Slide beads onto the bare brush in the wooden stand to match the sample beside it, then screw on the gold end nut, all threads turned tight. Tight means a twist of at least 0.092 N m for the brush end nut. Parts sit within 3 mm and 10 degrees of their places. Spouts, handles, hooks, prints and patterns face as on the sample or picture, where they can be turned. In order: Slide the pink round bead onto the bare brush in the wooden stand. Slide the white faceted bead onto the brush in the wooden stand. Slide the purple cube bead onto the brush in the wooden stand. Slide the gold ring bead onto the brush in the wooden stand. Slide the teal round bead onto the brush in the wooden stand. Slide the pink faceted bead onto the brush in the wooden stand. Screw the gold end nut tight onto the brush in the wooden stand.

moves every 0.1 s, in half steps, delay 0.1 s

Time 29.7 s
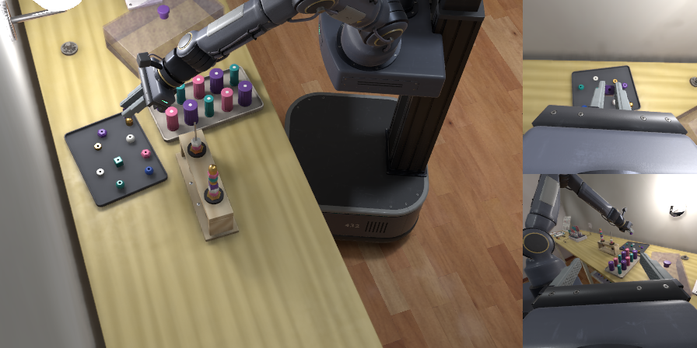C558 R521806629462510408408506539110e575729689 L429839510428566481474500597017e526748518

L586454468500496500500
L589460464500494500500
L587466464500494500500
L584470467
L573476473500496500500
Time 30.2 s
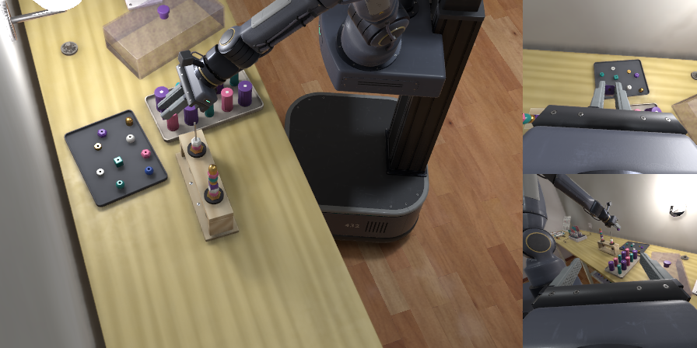C558 R521806629462510408408506539110e575729689 L452828501429566477470500595017e549736520

L557484479
L539490485
L521494489500498500500
L509496496
hold
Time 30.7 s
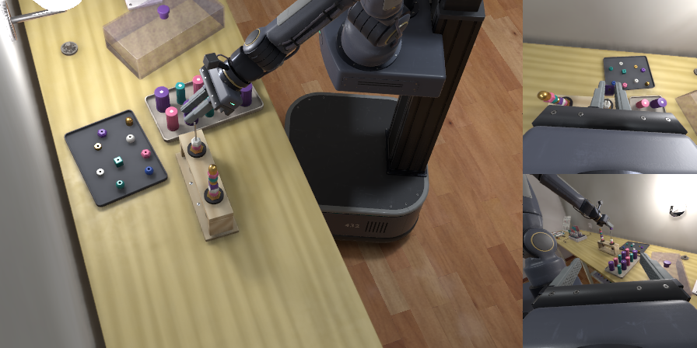C558 R521806629462510408408506539110e575729689 L463825497429567476468500595017e560732523

L502498500
hold
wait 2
L507498504
L513500505
L516502504
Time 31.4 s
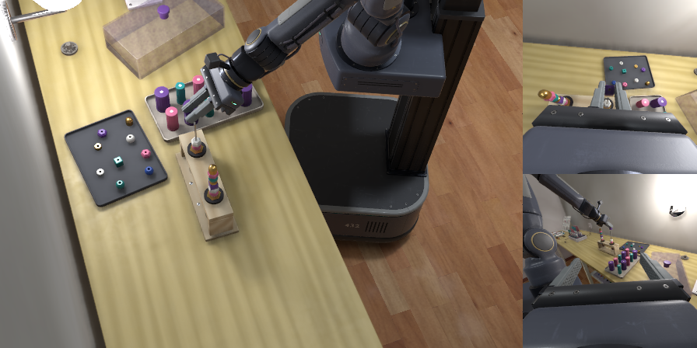C558 R521806629462510408408506539110e575729689 L464825497429566476468500595017e561732523

L514504503
L510506502
L506508501
L502510500
L501510502
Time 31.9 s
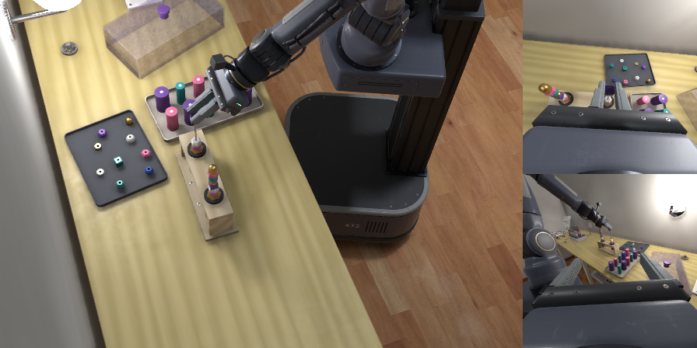C558 R521806629462510408408506539110e575729689 L466827497429566476468500595017e562732522

L501514502
L502516500
L502524500
L502534500
L500540500
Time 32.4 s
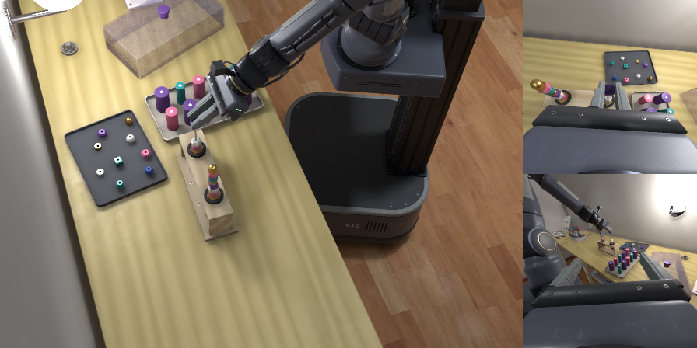C558 R521806629462510408408506539110e575729689 L467831498429567476468500595017e560734518

L502544500
L502544500
L502538500
L502524500
L502512500500500500511
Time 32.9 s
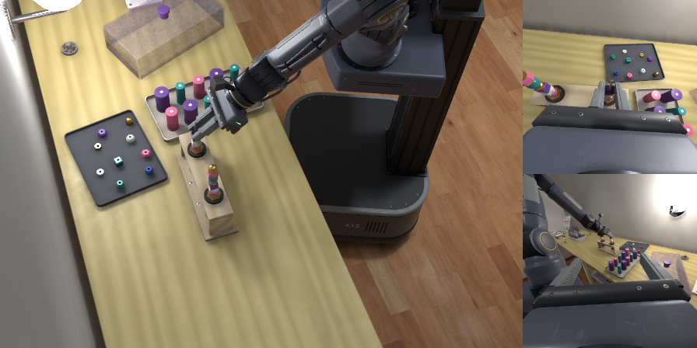C558 R521806628462510408408506539110e575729689 L466843497429566476468500595017e556741508

hold
L502500500
hold
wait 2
L502486500
L502470500
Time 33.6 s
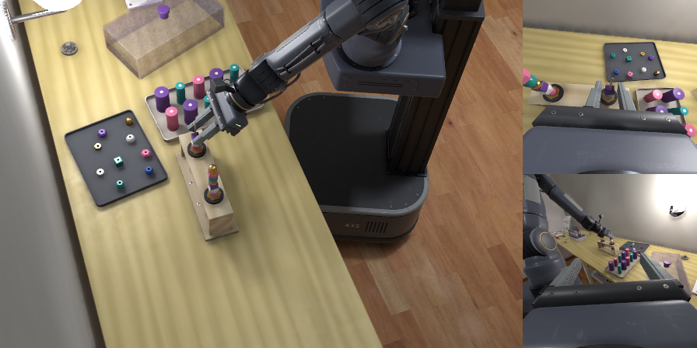C558 R521806628462510408408506539110e575729689 L466844497429567476468500595028e555743506

L501450502
L497440503
L484440508500496500500
L466454514500492500500
L439480522500486500500
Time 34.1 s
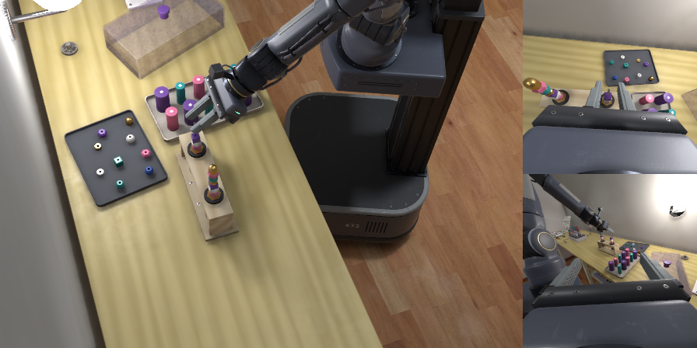C558 R521806629462510408408506539110e575729689 L465832498430567475466500594028e558735517

L421510528500480500500
L416534533500478498500
L413544534500478500500
L417552535500476500500
L422556532500476500500
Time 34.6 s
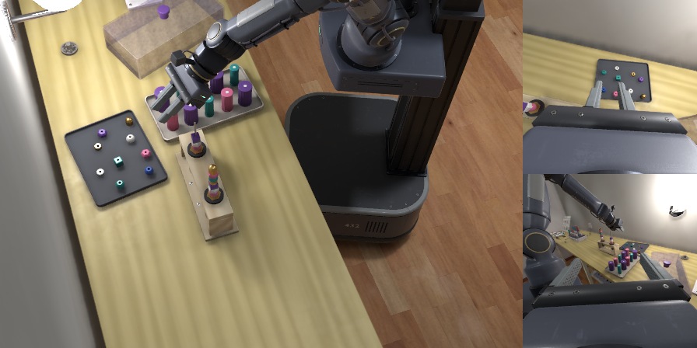C558 R521806629461510408408506539110e575729689 L444836505435567464451500587028e537742517

L427562529500478502500
L429568528500478502500
L434572525500478502500
L436576525500478500500
L443572523500480500500
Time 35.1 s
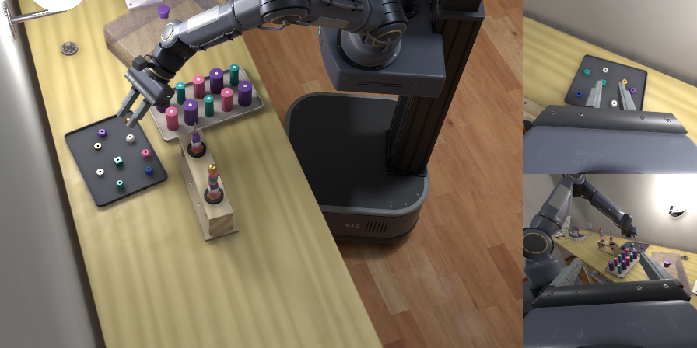C558 R521806629461510408408506539110e575729689 L424854513445567451434500575028e510761521

L452560519500484502500
L464546514500486502500
L475530510500490500500
L486516507
hold
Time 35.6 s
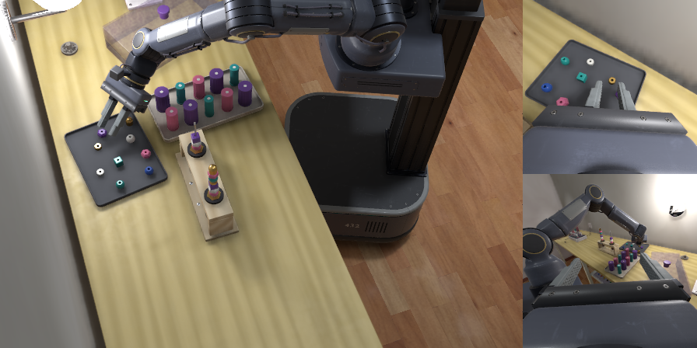C558 R521806629461510408408506539110e575729689 L412869518453567443423501564028e496779530

hold
hold
hold
L494508492
L487516485500500502500
L483526477
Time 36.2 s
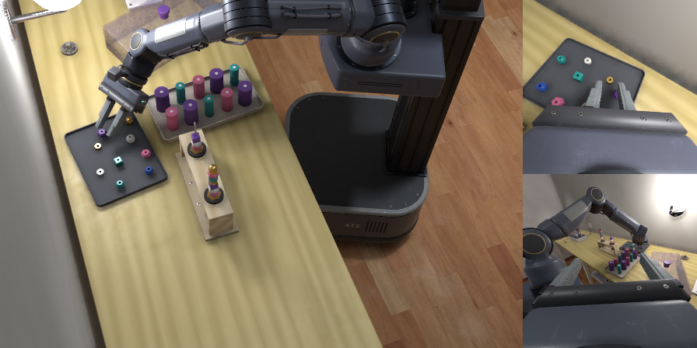C558 R521806629462510408408506539110e575729689 L411871517453567443423500564028e495781530

L480528472500498502500
L483526477
L487516485
L496506493
hold
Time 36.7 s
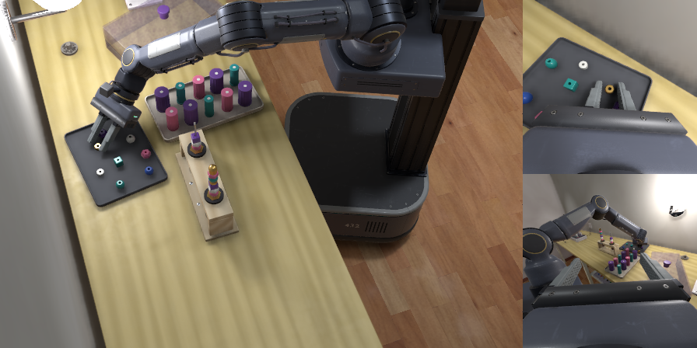C558 R521806629461510408408506539110e575729689 L406877512453567442422500563028e493789530

hold
L500496500500500500486
hold
L502498500
hold
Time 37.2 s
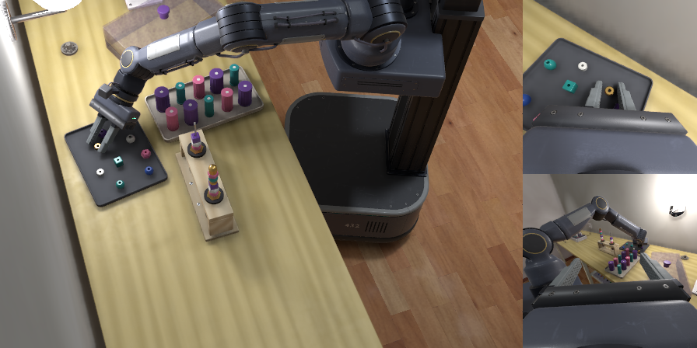C558 R521806629462510408408506539110e575729689 L405878511453567442422500563028e493790529

hold
hold
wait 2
L505486505
L510474509
L523454508
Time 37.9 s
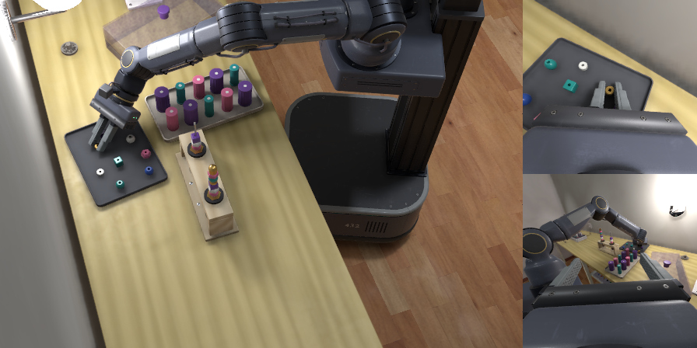C558 R521806629462510408408506539110e575729689 L406877511453567442422500563017e493789529

L541442502
L560432490500498500500
L574434477500496500500
L581434471500494500500
L583436471
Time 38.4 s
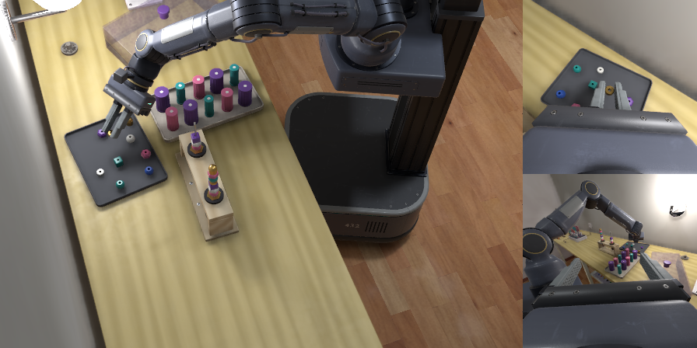C558 R521806629462510408408506539110e575729689 L418862510453567442422500562017e501772525

L583436471500496498500
L584434469500494498500
L581436471
L581438472500496500500
L583436471500494500500
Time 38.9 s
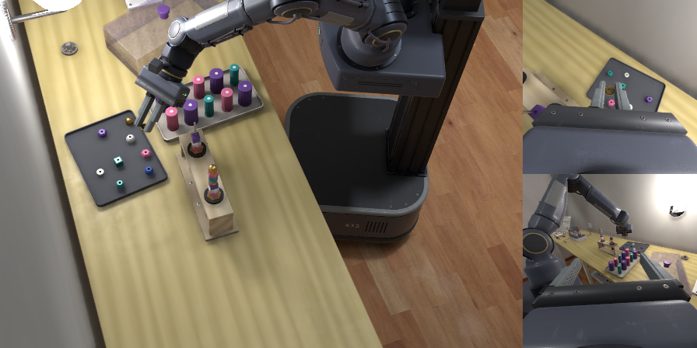C558 R521806629462510408408506539110e575729689 L439845503456567440419500559017e520752520

L581438472
L577444473500496500500
L568452475500496500500
L552466482
L538478487
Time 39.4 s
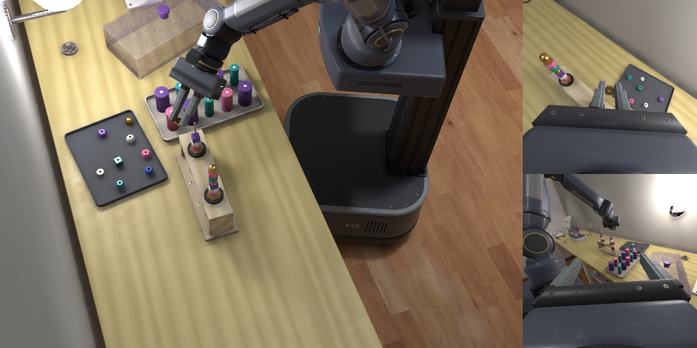C558 R521806629462510408408506539110e575729689 L460830496458567439417499556017e542738521

L522490493500498500500
L511496497
hold
hold
hold
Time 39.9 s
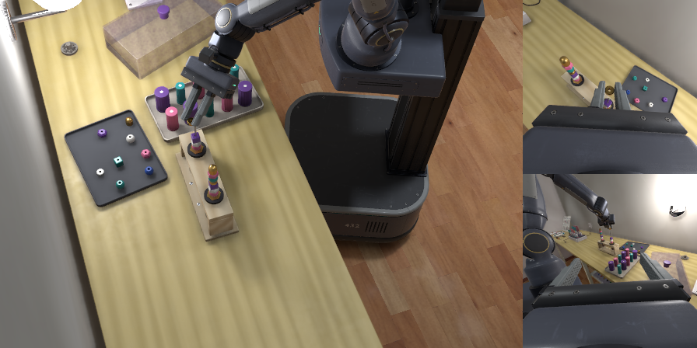C558 R521806629462510408408506539110e575729689 L465827494458567438417499555017e547735522

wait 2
L505498505
L508500510
L509502513
L508504510
L506506508
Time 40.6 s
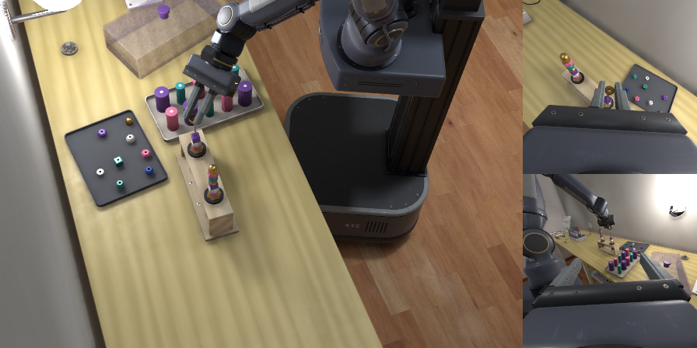C558 R521806629462510408408506539110e575729689 L466827496458567438417499555017e547735522

L503508503
L502508500
L504510501
L504514501
L502516500
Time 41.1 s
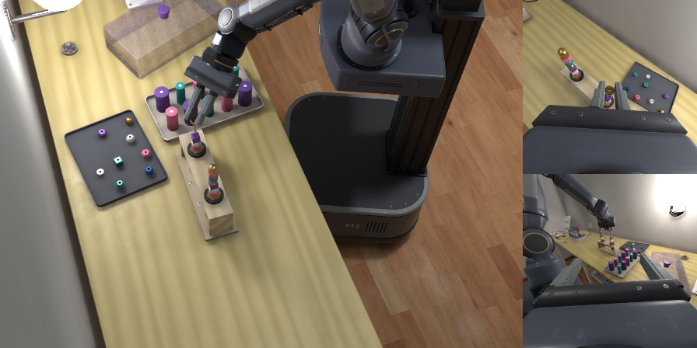C558 R521806629462510408408506539110e575729689 L467830497458567438417499555017e546736522

L502526500
L502536500
L502540500
L502538500
L502526500
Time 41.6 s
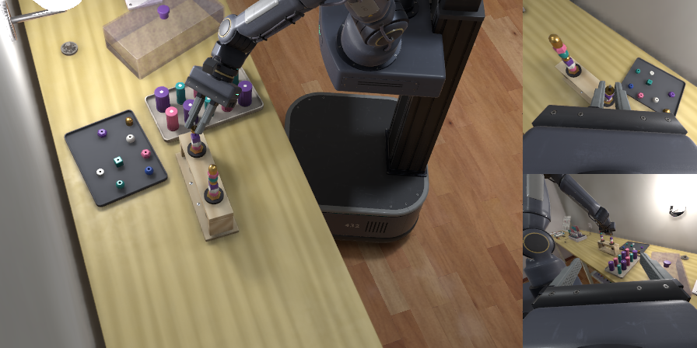C558 R521806629462510408408506539110e575729689 L467839497458567438417499555017e540739520

L502514500500500500514
hold
hold
hold
hold
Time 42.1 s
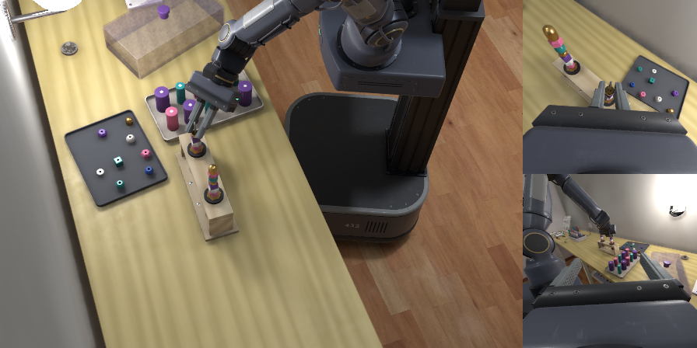C558 R521806629462510408408506539110e575729689 L467842497458567438417499555022e537741519

hold
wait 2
L508494508
L516490518
L521482532
L517478539
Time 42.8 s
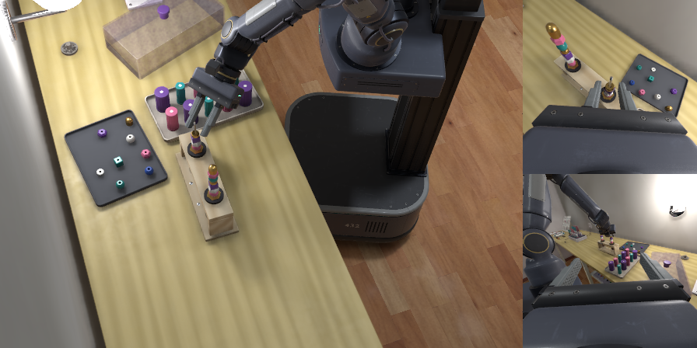C558 R521806629462510408408506539110e575729689 L469841499458567438417499555031e538740519

L497488536
L470498523
L440512508
L420520497
L411528493
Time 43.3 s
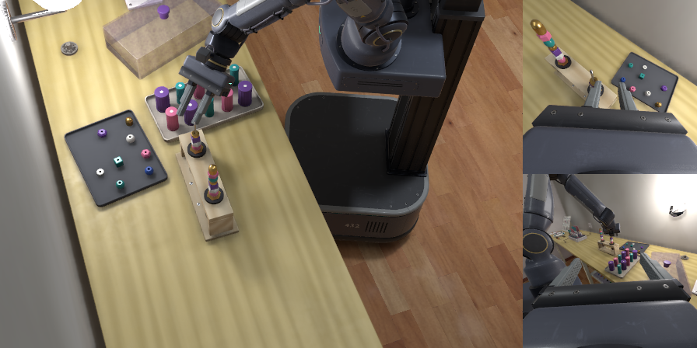C558 R521806629461510408408506539110e575729689 L461840505459567438417500555031e534741521

L410534490500500500500
L413544485
L419552476500500500500e436568491
L430562466
L443568463
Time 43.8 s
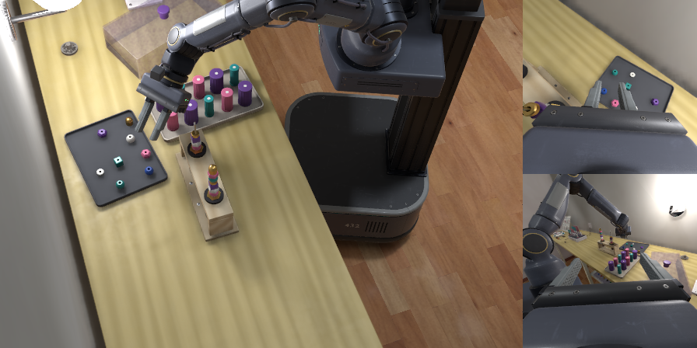C558 R521806629461510408408506539110e575729689 L437852501460567438416500555031e516756520

L456568462
L470562464
L480548470
L488532481
L496516491
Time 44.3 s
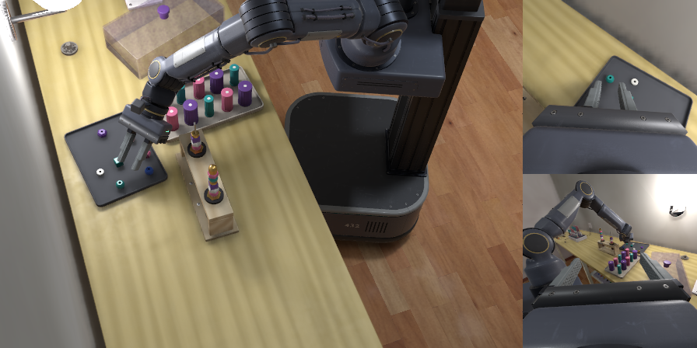C558 R521806628461510408408506539110e576729688 L427868492459567438416500555031e505772517

L501506496
hold
hold
hold
L496506493
L489514485
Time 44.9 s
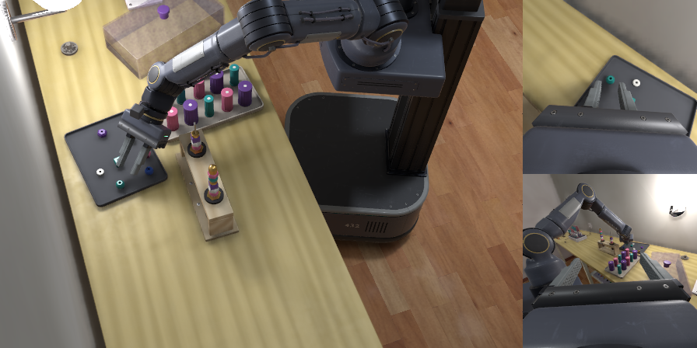C558 R521806629462510408408506539110e575729689 L427870491459567438416500555031e505774517

L485524476
L482528471
L485524476
L491516485
L498506493
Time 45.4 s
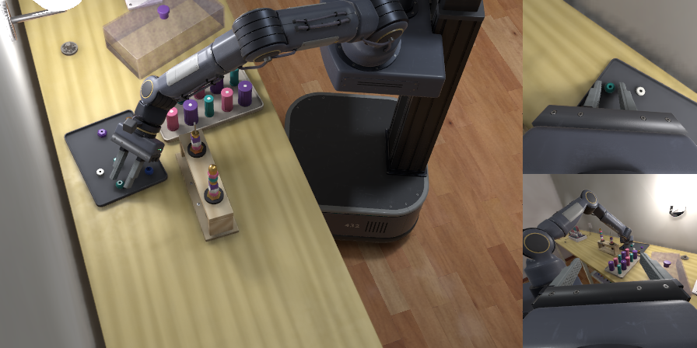C558 R521806628462510408408506539110e575729688 L423876485459567438416500555031e502782516

hold
hold
L502498500498500500486
hold
hold
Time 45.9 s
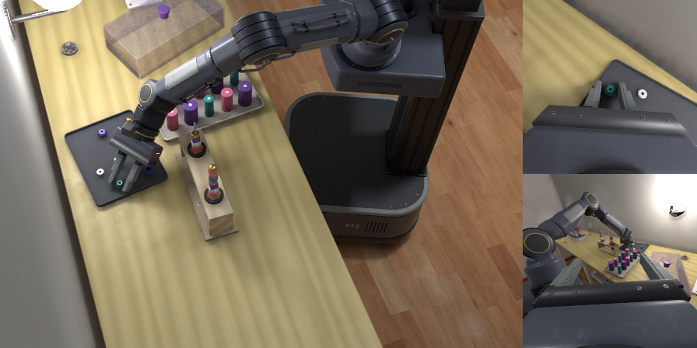C558 R521806628462510408408506539110e575729689 L422878484459567438416501555031e502783516

hold
hold
hold
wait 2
L505486505
L510472511
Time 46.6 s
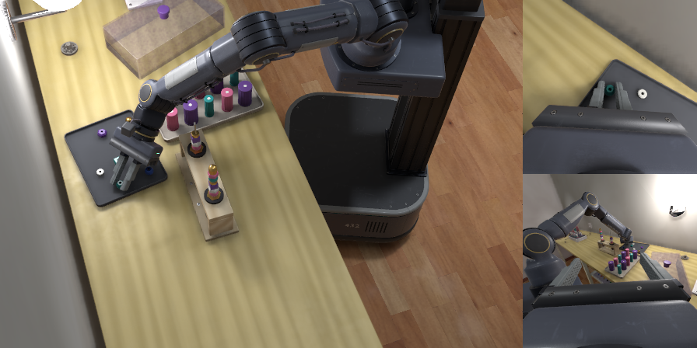C558 R521806628462510408408506539110e575729689 L422877484459567438416501555019e502783516

L518450519502502500500
L529432526
L542418529500504500500
L553416529500506500500
L558412531500508500500
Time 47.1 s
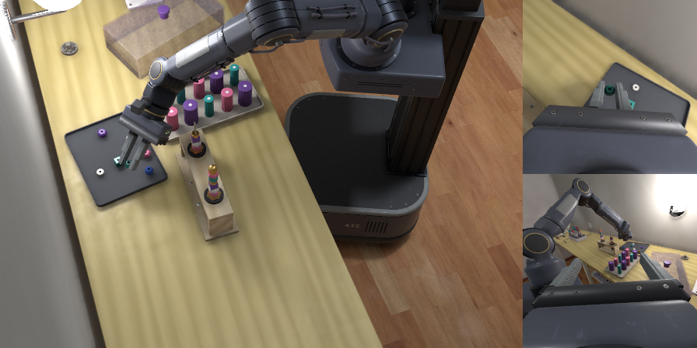C558 R521806628462510408408506539110e575729689 L430861490458567439418500557019e508769516

L558416531500506500500
L559414529500506500500
L561414527500508500500
L568418523500510500500
L573424514500510500500
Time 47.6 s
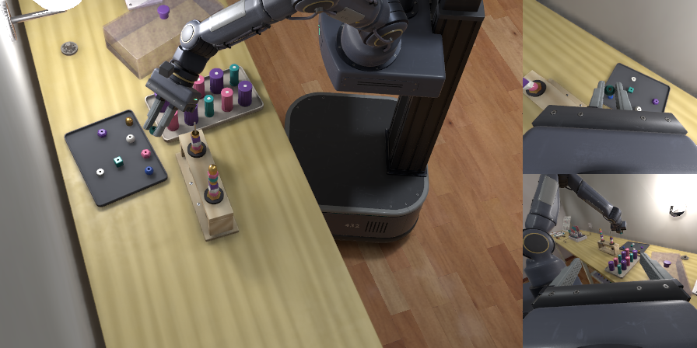C558 R521806629462510408408506539110e575729689 L445839498453567442423500563019e527748518

L575440498500512500500
L569458486500512500500
L556478481500510498500
L542488481
L521496489502504500500
